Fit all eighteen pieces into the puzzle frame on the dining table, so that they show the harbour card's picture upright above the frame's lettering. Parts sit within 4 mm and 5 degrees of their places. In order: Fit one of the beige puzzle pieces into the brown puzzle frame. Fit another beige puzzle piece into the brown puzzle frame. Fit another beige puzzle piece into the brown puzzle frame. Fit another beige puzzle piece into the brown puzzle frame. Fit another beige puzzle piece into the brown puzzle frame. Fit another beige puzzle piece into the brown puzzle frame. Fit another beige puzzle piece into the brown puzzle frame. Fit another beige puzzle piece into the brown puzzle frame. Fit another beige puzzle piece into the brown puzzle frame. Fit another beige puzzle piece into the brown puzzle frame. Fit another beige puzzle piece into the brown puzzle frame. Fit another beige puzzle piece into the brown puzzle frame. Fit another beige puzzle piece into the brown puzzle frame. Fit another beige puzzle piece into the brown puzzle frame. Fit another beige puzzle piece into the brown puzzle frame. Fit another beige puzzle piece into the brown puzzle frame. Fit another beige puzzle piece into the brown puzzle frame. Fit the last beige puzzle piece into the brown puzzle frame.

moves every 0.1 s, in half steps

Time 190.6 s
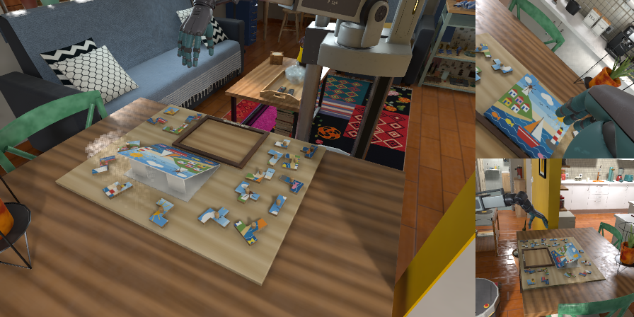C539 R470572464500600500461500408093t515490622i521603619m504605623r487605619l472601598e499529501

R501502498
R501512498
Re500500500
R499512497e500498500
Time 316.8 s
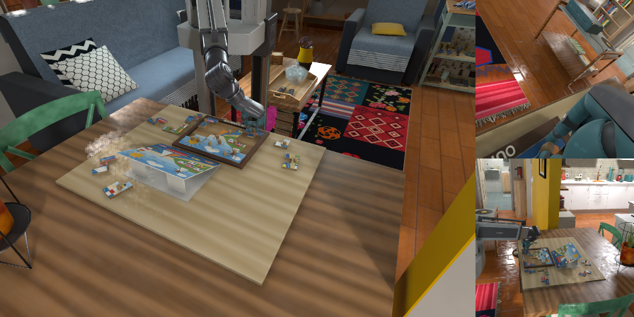C539 R510637465502600500600498500000t515539622i518562622m506536587r491531578l481532570e481580487

Rt499501500i500498500
Rt500501500i500499500
Rt500500499i500501500
Rt500500499
Ri500501500
Rt500499500i500501500
Rt500497500i500503500
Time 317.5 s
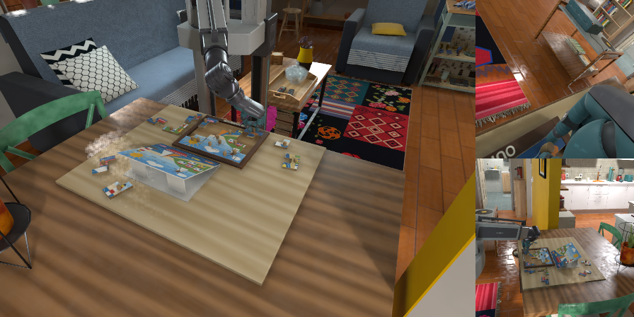C539 R510637465502600500600498500000t515537622i518563623m506536587r491531578l481532570e481580487

Rt500492500i499506500
Rt500492500i498504500
Ri498501500
R504498501i499498500
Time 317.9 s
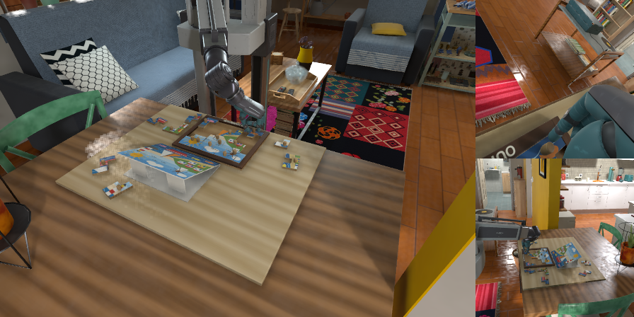C539 R510637465502600500600498500007t515530622i516568623m506536587r491531578l481532570e481580487

R503488503
R504476499
R509468490500504500500
R520472475500510500500
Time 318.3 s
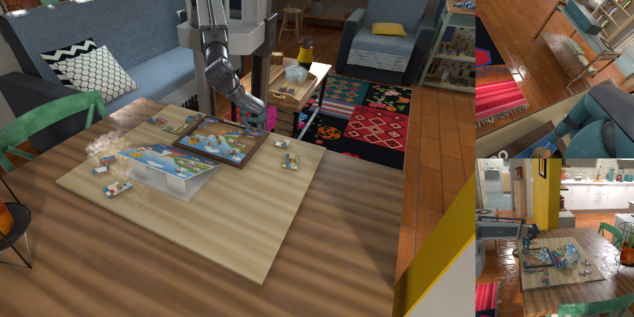C539 R511633465502600499600498500007t515529622i516566623m506536587r491531578l481532570e481576486

R535482454500518500500
R550494432502528501500
R563500413501536503500
R571500400499540502500
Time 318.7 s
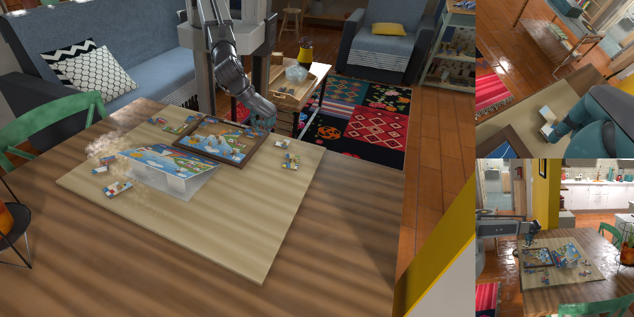C539 R520630451500600501598500481007t515529622i516566623m506536587r491531578l481532570e489574478

R576500396498542499500
R573502401498540499500
R565504413498536499500
R550504434497530501500
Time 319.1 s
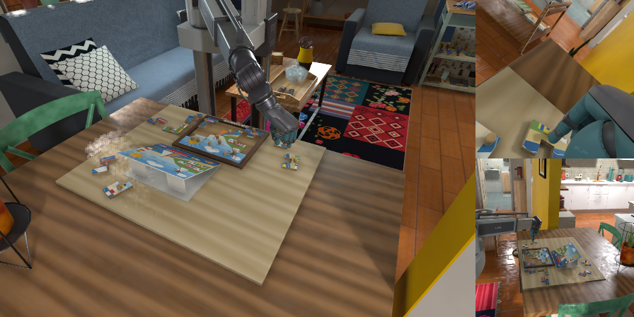C539 R534630431500600501589501454007t515529622i516566623m506536587r491531578l481532570e503574464

R535504456496520501500
R520506475496510499500
R509508490498504499500
R504508499
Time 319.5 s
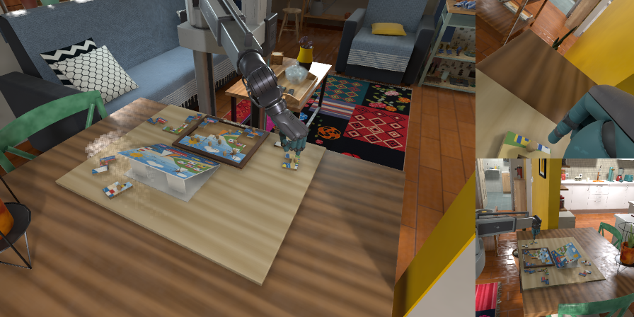C539 R539631425500600500584500446007t515529622i516566623m506536587r491531578l481532570e508575461

hold
R502504501
hold
hold
hold
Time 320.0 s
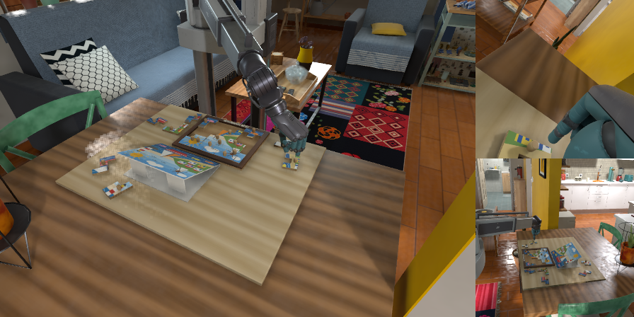C539 R539631425500600500584500446007t515529622i516566623m506536587r491531578l481532570e508576461

R511514504
R519524506
R518530503
R511530504
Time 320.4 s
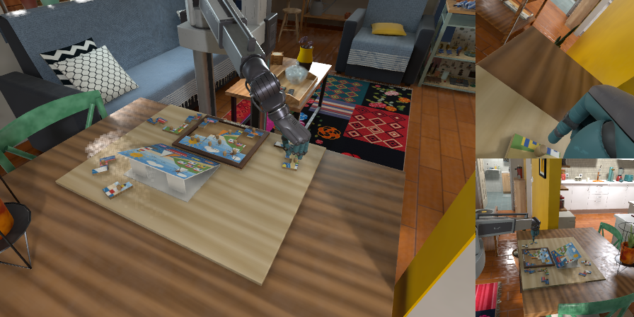C539 R541636425500600500584500446007t515529622i516566623m506536587r491531578l481532570e510579461

R506524502
R504518501
hold
hold
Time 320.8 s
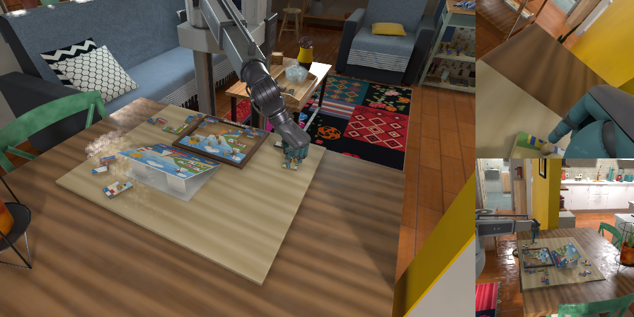C539 R541638425500600500584500446007t515529622i516566623m506536587r491531578l481532570e511582461

hold
Rt500503501i501497500
hold
Rt500504500
Rt500506499i501497499
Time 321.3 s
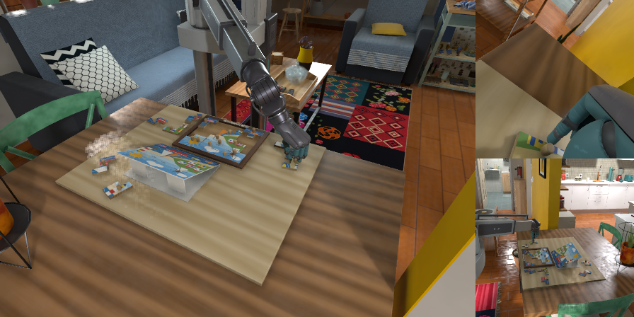C539 R541638425500600500584500446002t515532623i517563623m506536587r491531578l481532570e511582461

Rt500506499i501497500
Rt501505499
Rt501505499i501498500
Rt501505499
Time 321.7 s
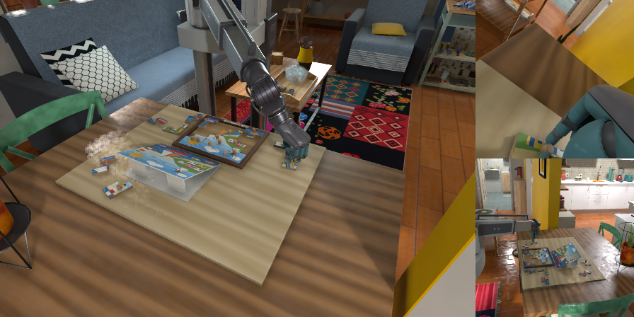C539 R541638425500600500584500446000t516537622i518561622m506536587r491531578l481532570e511582461

Rt500506499i501497500
hold
Rt500506498
Rt500507498
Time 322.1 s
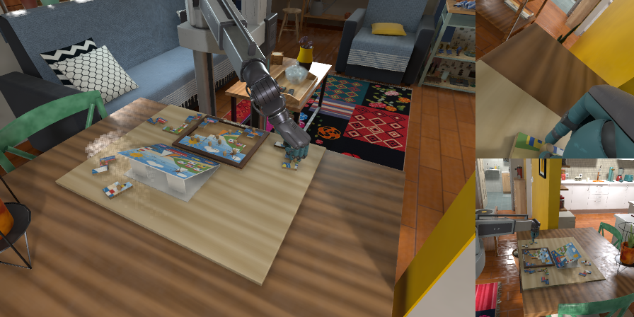C539 R541638425500600500584500446000t516539622i519561622m506536587r491531578l481532570e511582461

hold
R504492501t499507498
R502480501
R501464504500504500500
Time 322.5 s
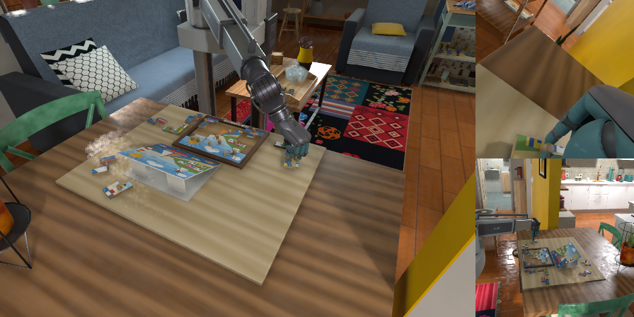C539 R541636425500600500584500446000t515539622i519562622m506537587r491531578l481532570e511580461

R496456507500510500500
R490458513500522500500
R481468519500534500500
R470482528500546500500
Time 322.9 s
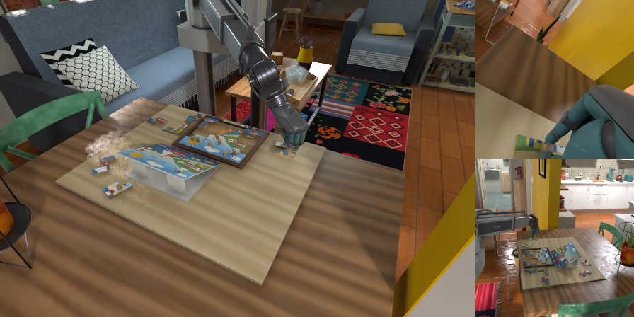C539 R538627428500600500572500431000t515539622i519562622m506537587r491531578l481532570e510573467

R464496535500556500500
R461502538499562502500
R463502537499564502500
R462502536499564502500
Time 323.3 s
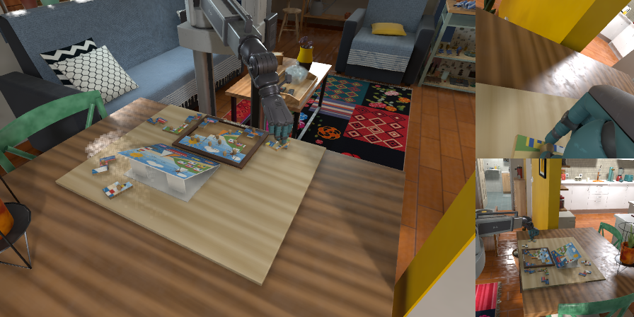C539 R530627435501600500541500409000t515539622i519562622m506537587r491531578l481532570e509571482

R461504538499564502500
R461504538499564502500
R461504538499564502500
R463504539501564503500
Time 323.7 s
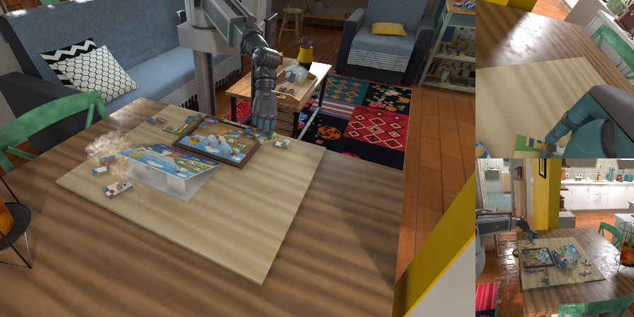C539 R521627442501600500496500400000t515539622i519562622m506537587r491531578l481532570e511571494

R461504538501564503500
R461504538501564503500
R459504538499564502500
R462504534501562503500
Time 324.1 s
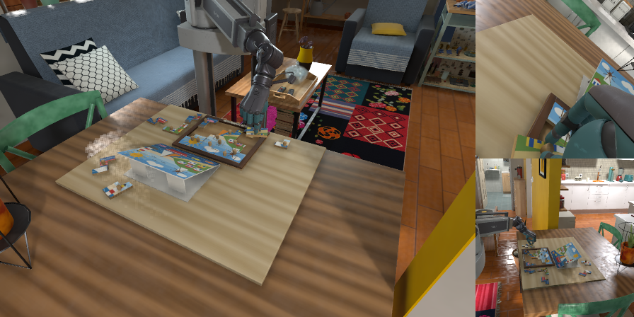C539 R511627451501600499447500415000t515539622i519562622m506537587r491531578l481532570e513571499

R467504532502556501500
R475506526502544501500
R483512520501532503500
R492522512501520503500
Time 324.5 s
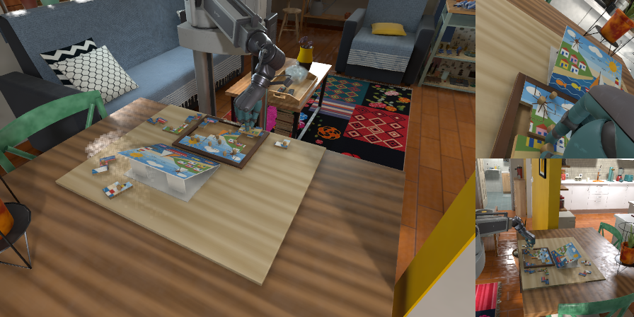C539 R506628456501600499425500434000t515539622i519562622m506537587r491531578l481532570e515572500

R498530506
R502530501502502501500
R502524501
R504514501
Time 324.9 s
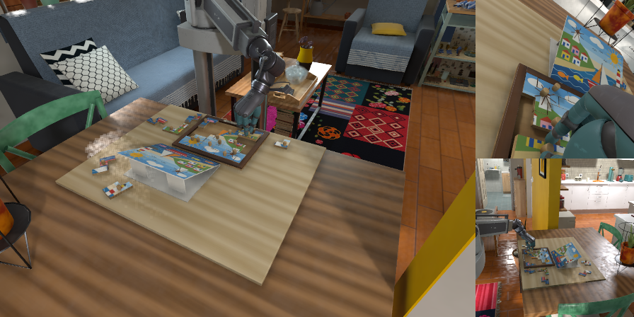C539 R505633456500600500423500436000t515539622i519562622m506537587r491531578l481532570e515576499

hold
hold
R502502501
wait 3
R502504501502500501500
R502504501504500501500
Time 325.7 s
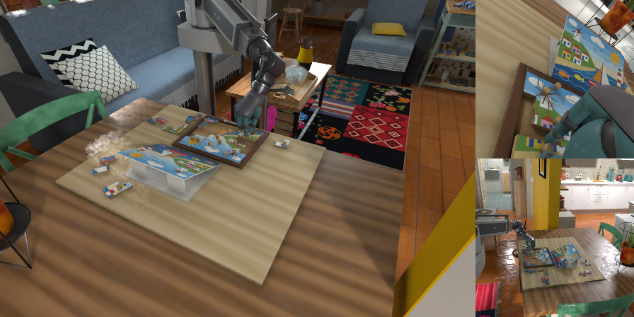C539 R506634456500600500423500436000t515539622i519562622m506537587r491531578l481532570e516577499

R502506501
R502508501
R501510503
R502510501
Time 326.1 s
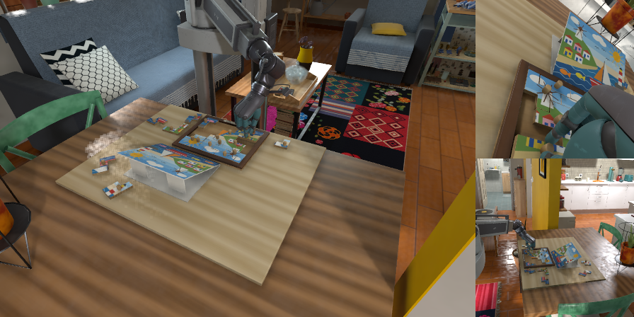C539 R505635456500600502423501436000t515539622i519562622m506537587r491531578l481532570e516578498

R504510501
R504510501
R504510501
hold
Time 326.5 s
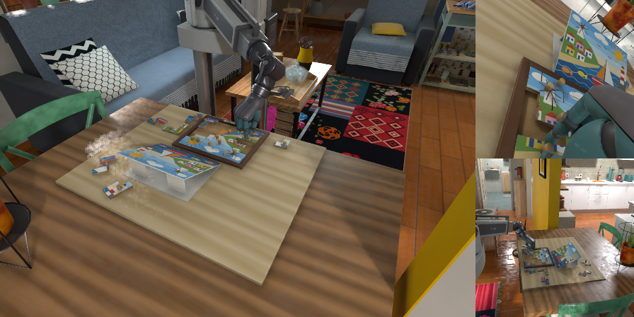C539 R505636456500600502423501436000t515539622i519562622m506537587r491531578l481532570e516579498

R502504501
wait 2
Rt500501500i500498500
Rt499500500i500501500
Rt500499500
Ri500501500
Rt500499499i500501500
Ri500502500
Rt500495500i500505501
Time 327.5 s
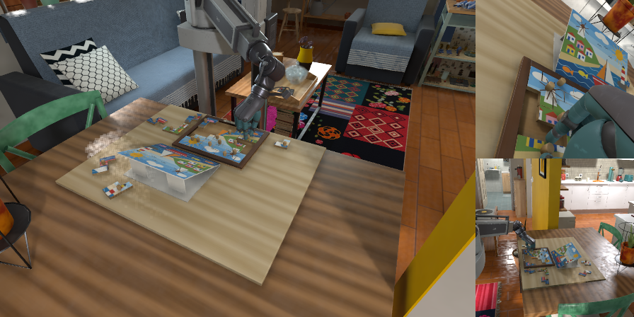C539 R505637456500600502423501436000t515537622i519564623m506536587r491531578l481532570e516579498

Rt500492500i498505500
Ri497502500
hold
R502498501i499498500
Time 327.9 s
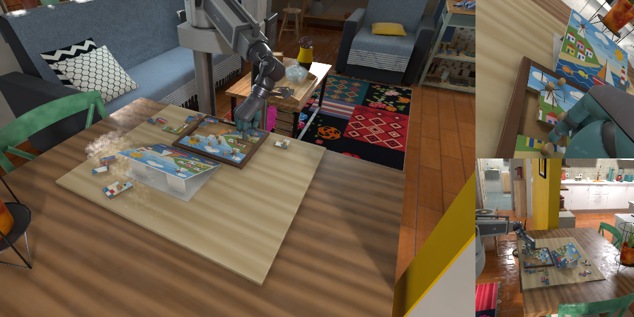C539 R505637456500600502423501436007t514530622i516568623m506536587r491531578l481532570e516579498

R502490501
R506480502
R513470500i499500500
R526472498500496500500
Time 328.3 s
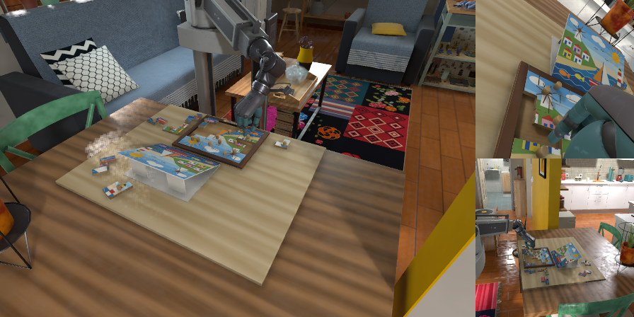C539 R506634456500600502423501436007t514529622i516566623m506536587r491531578l481532570e516576498

R548482494500494500500
R574492490498492499500
R598498487497490501500
R605502485497488501500
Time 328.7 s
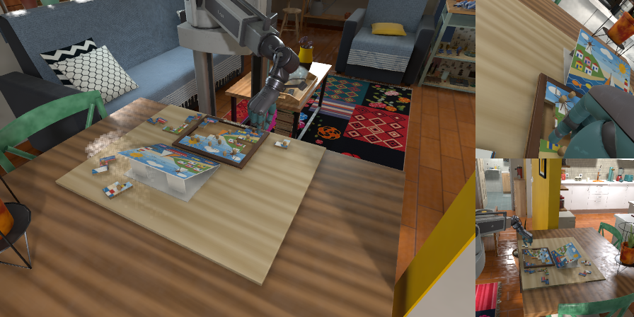C539 R517630454500600501426501432007t514529622i515566623m506536587r491531578l481532570e527574497

R595504485498490499500
R574504490499492497500
R550504495501494498500
R526506498
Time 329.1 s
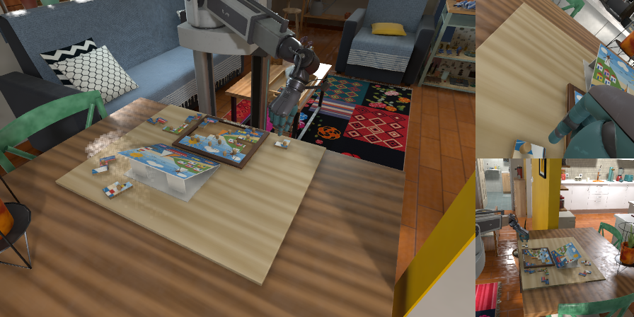C539 R535630451500600500431500427007t514529622i515566623m506536587r491531578l481532570e540575494

R511508499
R504508501
R502506501
hold
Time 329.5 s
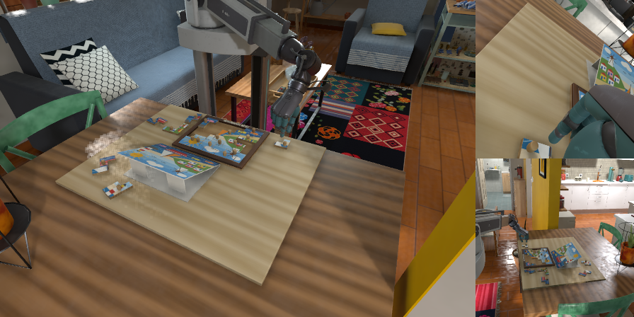C539 R537631451500600500431500427007t514529622i515566623m506536587r491531578l481532570e541576494

hold
R502514494
R502526486
R502532486
